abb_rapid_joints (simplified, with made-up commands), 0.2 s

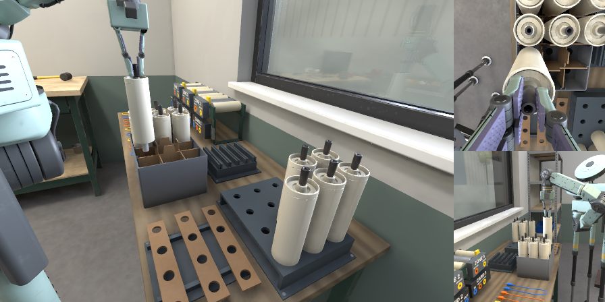R joints -62 119 48 109 45 113 72, 534 -37 338, 0 1 -100, 64 -77 0, 13. Torso joints 605. Base. Camera -2 -407 403, 88 18 -44, 22 -97 5
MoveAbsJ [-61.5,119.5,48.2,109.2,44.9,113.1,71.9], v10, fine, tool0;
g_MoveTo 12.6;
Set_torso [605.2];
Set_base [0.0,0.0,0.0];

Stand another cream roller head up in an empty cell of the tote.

MoveAbsJ [-61.7,118.5,48.8,111.0,45.5,112.0,71.4], v60, fine, tool0;
g_MoveTo 0.0;
Set_base [0.0,0.1,0.0];
